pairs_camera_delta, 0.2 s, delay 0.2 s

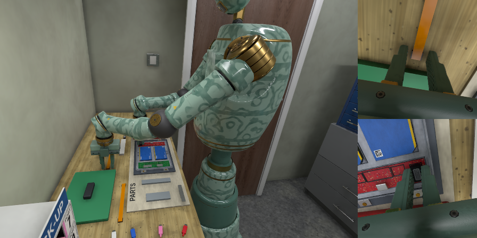R -200 121 980, -6 92 40, -98 2 -21, 13. L -312 205 821, -7 91 40, 98 -2 20, 28. Base. Camera 549, 6 -91 -40

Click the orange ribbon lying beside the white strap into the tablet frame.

R: position x=+0 y=+0 z=+1 rotation rx=+0.1 ry=+0.1 rz=+0.0 grip=+15 | L: position x=+0 y=+1 z=+1 rotation rx=+0.1 ry=+0.0 rz=+0.1 grip=-19 | base forward=+0 left=+0 turn_left=+0.0
